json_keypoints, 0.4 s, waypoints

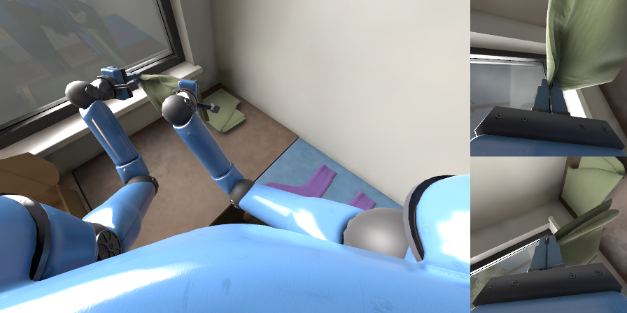R 608 125 355, 91 -3 -40, -40 15 -91, 6. L 688 359 354, 91 -22 -36, -34 11 -93, 8. Base. Camera 97 -2 734, 50 -2 -87, -4 -100 0
{"right": {"points": [498.0, 127.7, 403.5, 612.9, 122.6, 366.9, 602.6, 126.4, 343.3]}, "left": {"points": [579.4, 385.2, 397.1, 683.8, 360.6, 341.6, 693.1, 357.5, 367.3]}, "base": [0.0, 0.0, 0.000]}

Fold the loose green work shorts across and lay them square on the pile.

{"right": {"points": [501.4, 133.6, 410.1, 616.7, 124.8, 375.6, 607.1, 128.6, 352.2]}, "left": {"points": [592.3, 386.4, 404.9, 697.4, 359.4, 352.0, 705.6, 356.3, 376.1]}}
